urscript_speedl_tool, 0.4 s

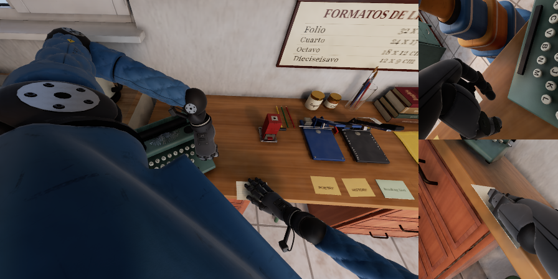R 209 708 199, -10 98 17, -50 -20 84, 30, tips 58 103 74, 33 144 95, 6 155 99, -22 144 96. L 2 526 355, 31 85 43, 0 -45 89, 15, tips 17 -25 123, 25 -68 125, 6 -44 75, -13 -40 67. Camera 1475, 0 80 60, 100 0 0

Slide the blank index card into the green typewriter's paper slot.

speedl(in_tool([0.017, -0.022, -0.005, 0.00, 0.00, 0.00]), a=5) # right
rq_move(181) # right
set_thumb([0.000, 0.000, 0.000]) # right
set_index([0.000, -0.004, 0.003]) # right
set_middle([0.000, -0.003, 0.003]) # right
set_ring([0.000, 0.000, 0.000]) # right
speedl(in_tool([0.000, 0.000, 0.000, 0.00, 0.00, 0.00]), a=5) # left
rq_move(215) # left
set_thumb([0.000, 0.000, 0.000]) # left
set_index([0.000, 0.000, 0.000]) # left
set_middle([0.000, 0.000, 0.000]) # left
set_ring([0.000, 0.000, 0.000]) # left
